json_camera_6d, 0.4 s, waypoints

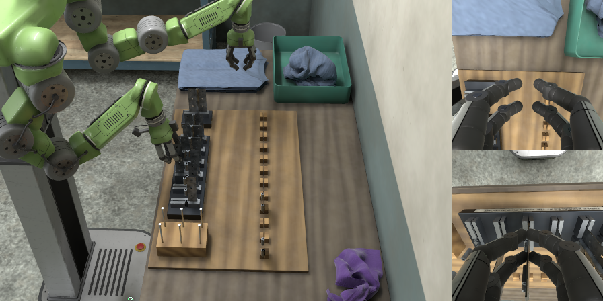R -165 21 1815, 28 74 61, 5 -65 76, 0, tips 18 -8 146, 18 5 146, -18 7 147, -18 -7 147. L 53 -309 2036, 2 69 72, 100 2 -5, 15, tips 19 15 147, 18 -15 147, -18 -15 147, -18 15 146. Base. Camera 1369, -2 -74 -68
{"right": {"position": [-0.165, 0.021, 1.815], "rotation": [-0.957, 0.183, 0.224, 0.053, -0.650, 0.758], "gripper": 0.000, "thumb": [0.018, -0.008, 0.146], "index": [0.018, 0.005, 0.146], "middle": [-0.018, 0.007, 0.147], "ring": [-0.018, -0.007, 0.147]}, "left": {"position": [0.053, -0.309, 2.036], "rotation": [0.042, -0.724, 0.688, 0.999, 0.015, -0.045], "gripper": 0.015, "thumb": [0.019, 0.015, 0.147], "index": [0.018, -0.015, 0.147], "middle": [-0.018, -0.015, 0.147], "ring": [-0.018, 0.015, 0.146]}, "base": [0.000, 0.000, 0.000]}

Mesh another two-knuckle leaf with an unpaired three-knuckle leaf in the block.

{"right": {"position": [-0.162, 0.033, 1.826], "rotation": [-0.957, 0.183, 0.224, 0.054, -0.650, 0.758], "gripper": 0.000, "thumb": [0.018, -0.006, 0.146], "index": [0.018, 0.001, 0.145], "middle": [-0.018, 0.001, 0.145], "ring": [-0.018, 0.000, 0.145]}, "left": {"position": [0.053, -0.309, 2.036], "rotation": [0.042, -0.724, 0.688, 0.999, 0.015, -0.045], "gripper": 0.015, "thumb": [0.019, 0.016, 0.147], "index": [0.018, -0.015, 0.147], "middle": [-0.018, -0.015, 0.147], "ring": [-0.018, 0.015, 0.146]}, "base": [0.000, 0.000, 0.000]}
